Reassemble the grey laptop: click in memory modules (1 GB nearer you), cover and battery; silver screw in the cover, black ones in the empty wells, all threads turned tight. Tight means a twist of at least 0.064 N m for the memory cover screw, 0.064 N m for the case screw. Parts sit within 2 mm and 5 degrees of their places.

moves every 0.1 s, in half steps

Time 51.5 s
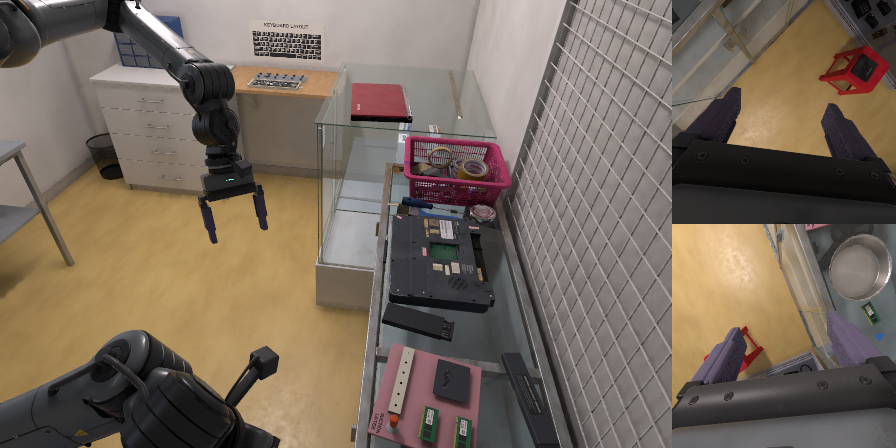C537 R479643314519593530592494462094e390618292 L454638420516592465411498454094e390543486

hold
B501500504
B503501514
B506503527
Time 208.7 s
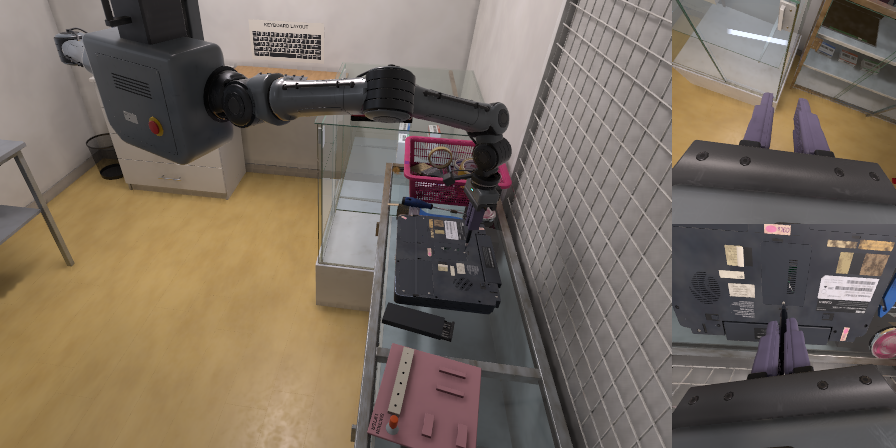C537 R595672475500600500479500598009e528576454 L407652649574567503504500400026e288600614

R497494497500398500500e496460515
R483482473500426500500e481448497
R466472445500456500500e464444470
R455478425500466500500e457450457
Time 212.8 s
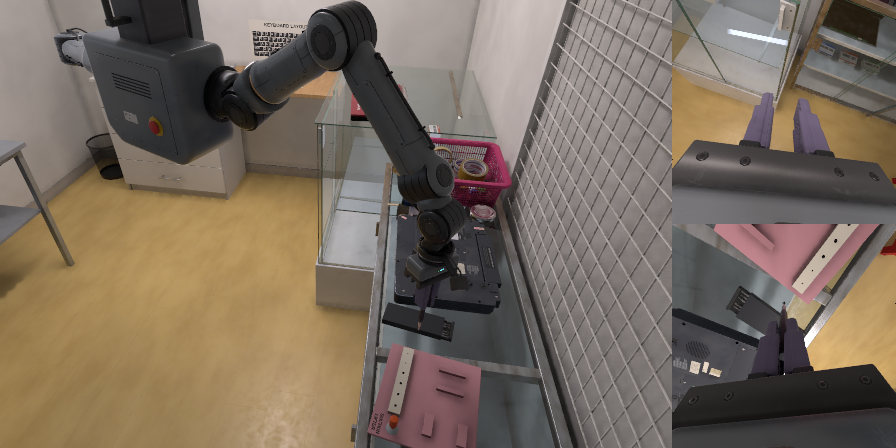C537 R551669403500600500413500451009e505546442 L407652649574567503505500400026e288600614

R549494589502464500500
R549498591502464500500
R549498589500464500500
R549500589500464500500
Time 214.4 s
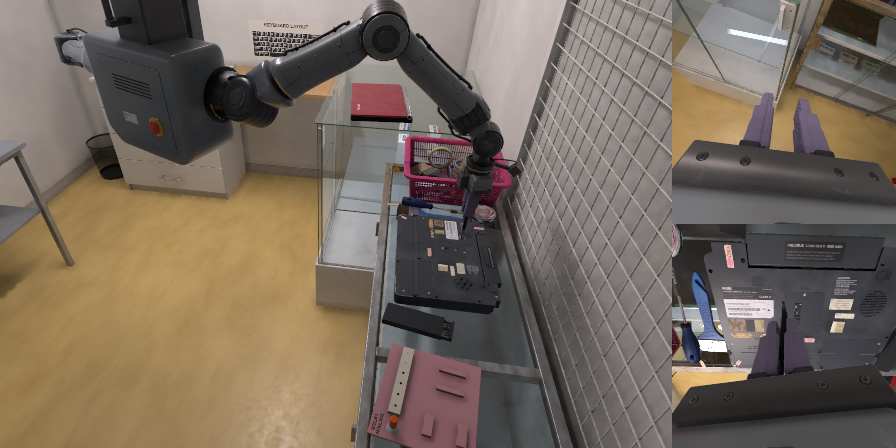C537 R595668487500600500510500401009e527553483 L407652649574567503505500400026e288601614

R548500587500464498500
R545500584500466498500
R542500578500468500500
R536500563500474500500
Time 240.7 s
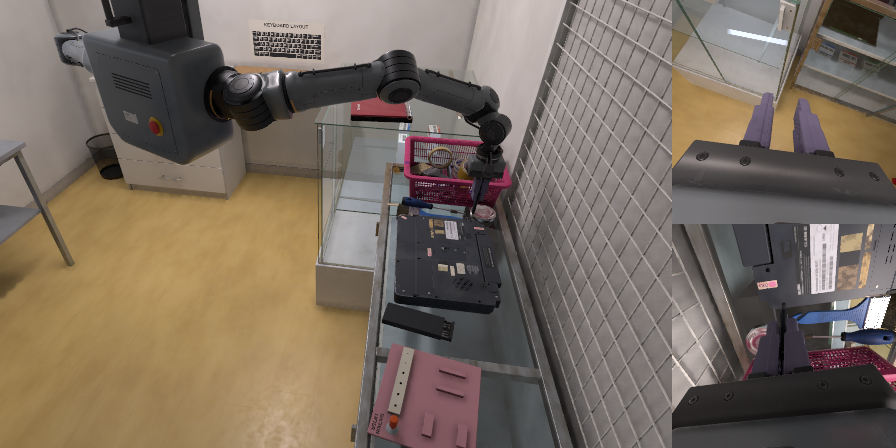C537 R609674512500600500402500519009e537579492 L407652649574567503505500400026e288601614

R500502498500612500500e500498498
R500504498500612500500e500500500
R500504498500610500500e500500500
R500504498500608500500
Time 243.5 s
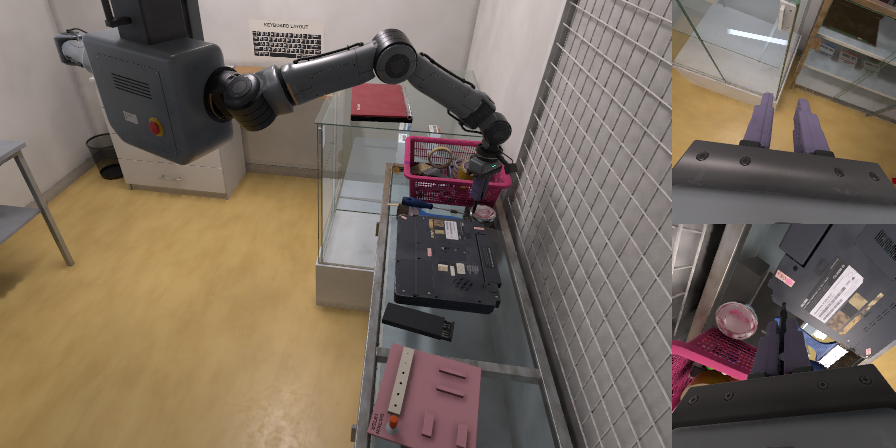C537 R609673512500600500419500441009e534570498 L407652649574567503505500400026e288601614

R500500500500398500500
R500500500500400500500
R500500498500400500500
R500500498500400500500
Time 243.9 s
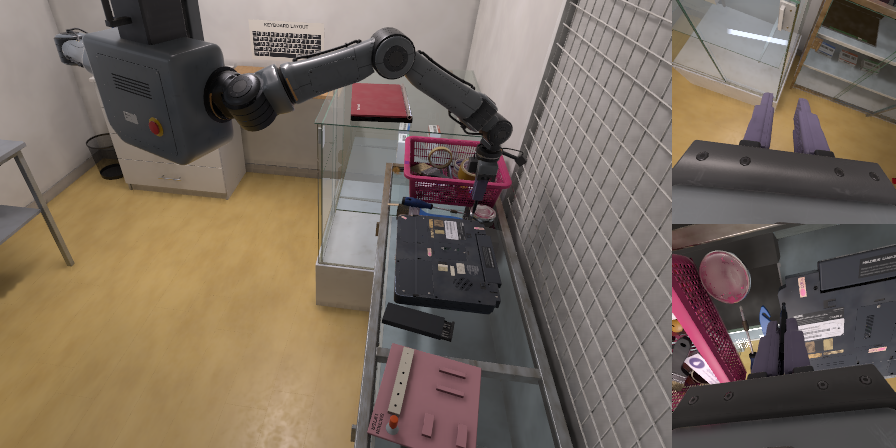C537 R609673512500600500495500400009e533569502 L407652649574567503505500400026e288601614

R500500500500400500500
R500500500500400500500e502504508
R502500500500398500500e502502500
R501500498500400500500
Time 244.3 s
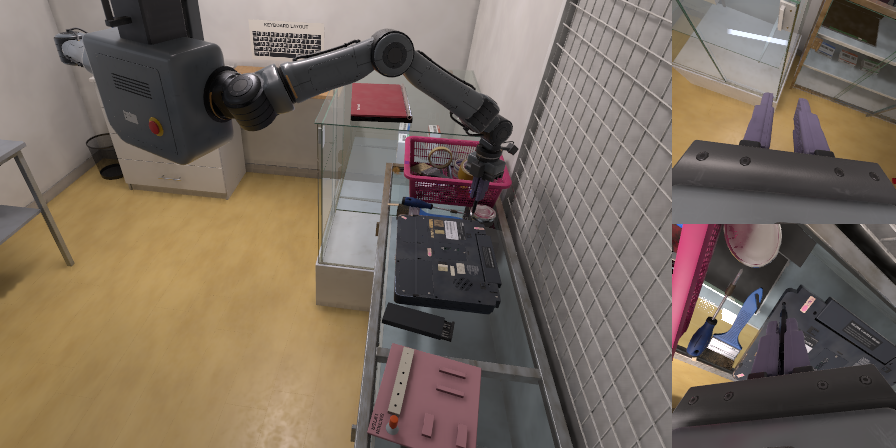C537 R609673512500600500559500419009e533570504 L407652649574567503504500400026e288600614

R500500498500400500500e501500496
R500500500500398500500
R500500500500398500500e501500498
R500498502500398500500e503500497
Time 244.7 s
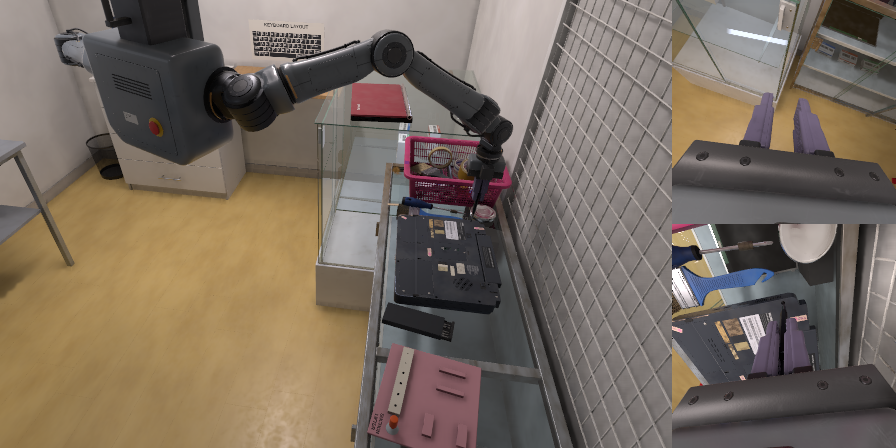C537 R609673511501600500600499494009e533570504 L407652649574567503504500400026e288601614

R500500500500400500500e501500498
R502500500500398500500e500504502
R500500502500406500500e502504501
R500504500500442500500
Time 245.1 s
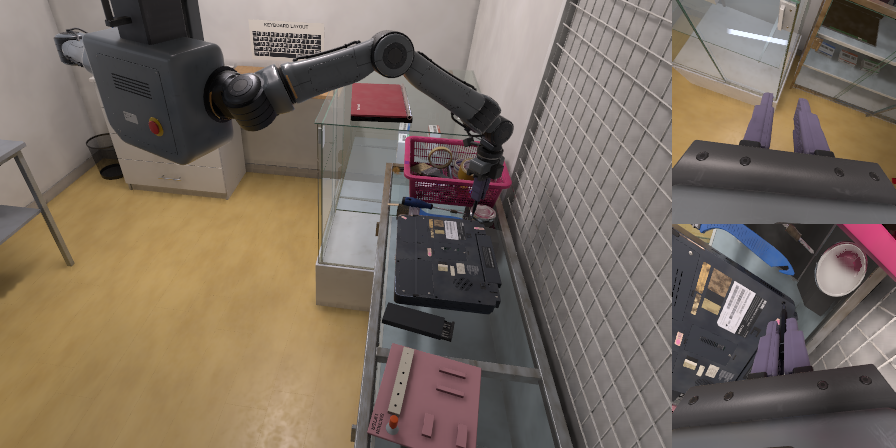C537 R609673511500600500582500558009e533570504 L407652649574567503505500400026e288600614

R498508500500488500500
R500506498500544500500
R500504500500588500500
R498504500500606500500e502496475
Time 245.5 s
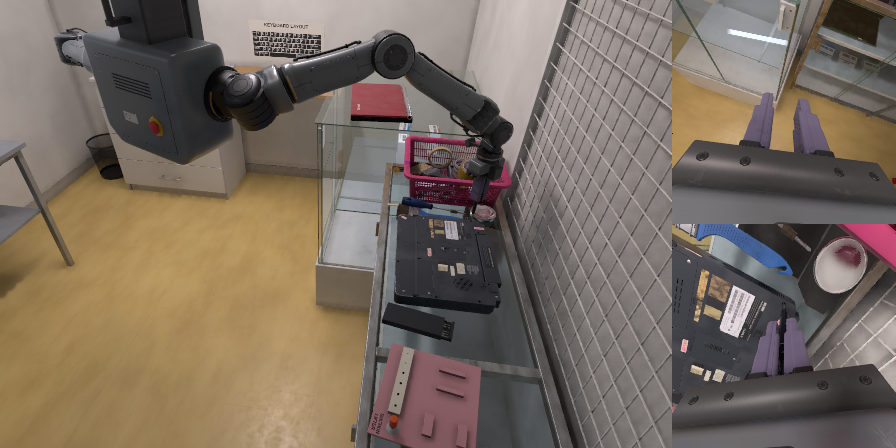C537 R609674512500600500590500543009e534570503 L407652649574567503504500400026e288600614

R498504500500610500500
R498504499500612500500
R498504499500612500500
R498504500500612500500
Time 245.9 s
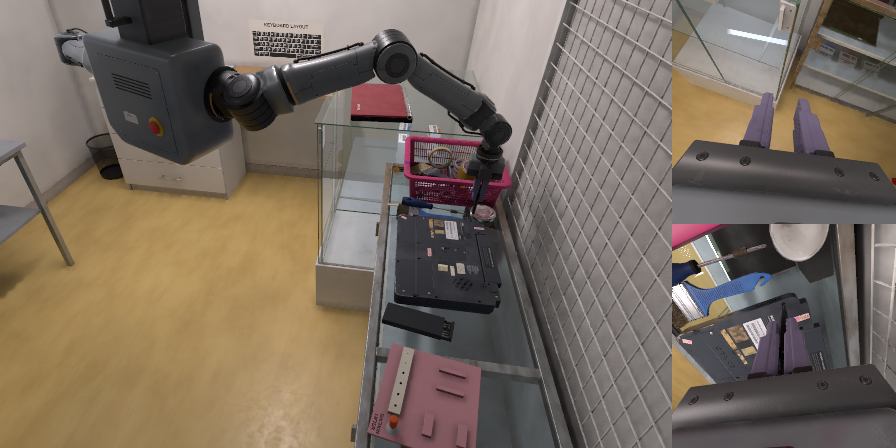C537 R609674512500600499592500461009e534570498 L407652649574567503505500400026e288601614

R498504500502610500500
R498504500502610500500
R498504500500612500500
R498504500500612500500
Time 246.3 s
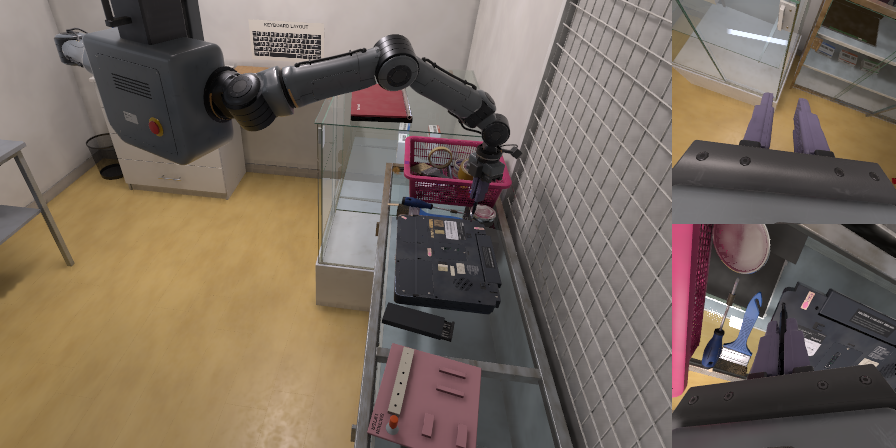C537 R609674512500600500533500406009e535573495 L407652649574567503504500400026e288601614

R498504500500612500500
R500504500500610500500
R500504500500610500500
R500504500500612500500
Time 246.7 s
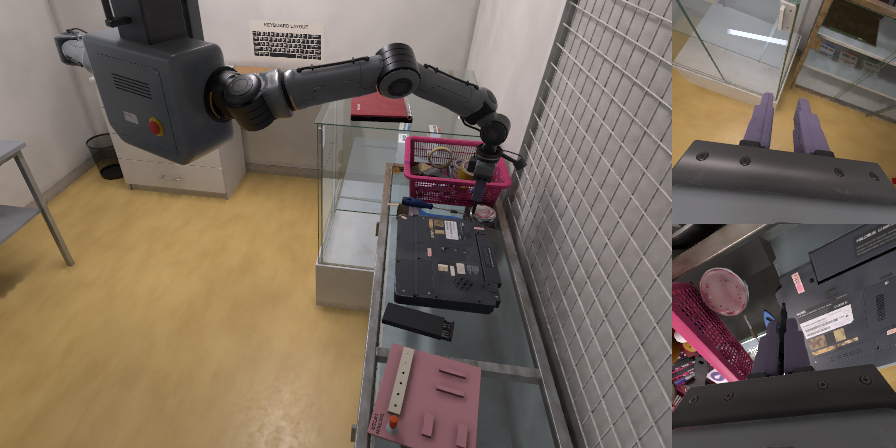C537 R609674512500600500453499412009e536577493 L407652649574567503505500400026e288601614

R500504500500612500500
R498504500500610500500e502508491
R498504500500610500500e500498498
R500504500500612500500
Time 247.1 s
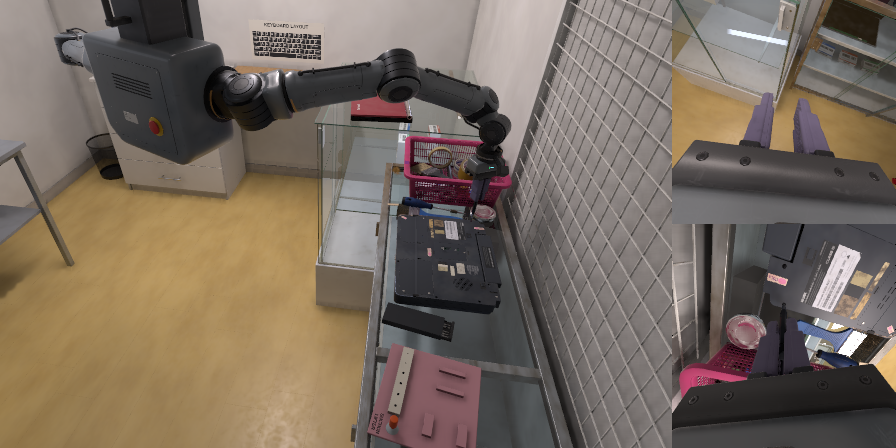C537 R609674512500600500406500466009e537579492 L407652649574567503504500400026e288600614

R500504500500612500500e500502500
R500504498500612500500e500496498
R500502498500610500500e500496498
R500504498500610500500
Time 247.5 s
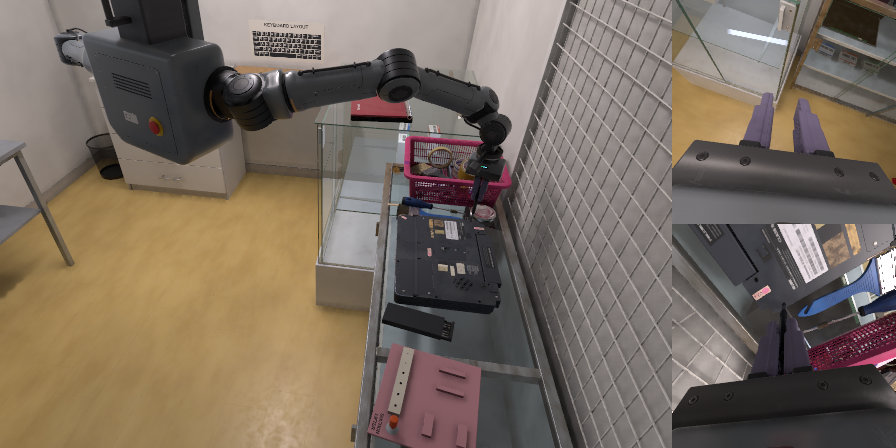C537 R609674512500600500418500557009e537579492 L407652649574567503504500400026e288600614

R500504500500610500500e500502500
R500504498500610500500
R500504498500610500500
R500504498500610500500
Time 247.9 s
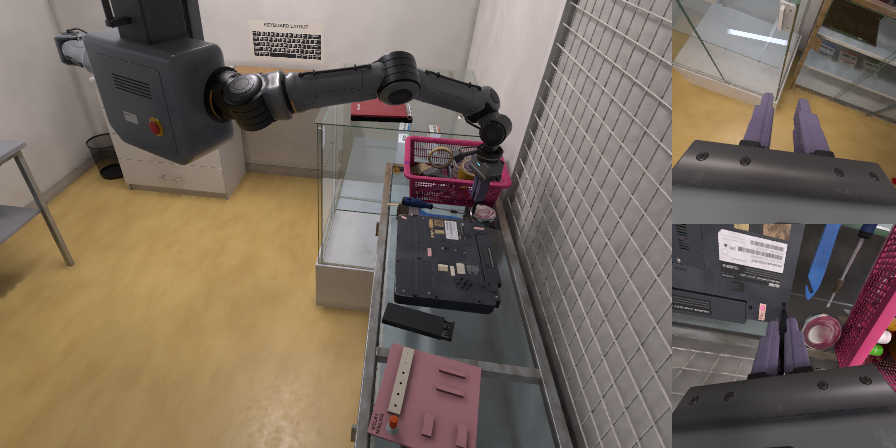C537 R609674512500600500487500599009e537581492 L407652649574567503505500400026e288601614

R498502499500602500500
R498504500500564500500
hold
hold
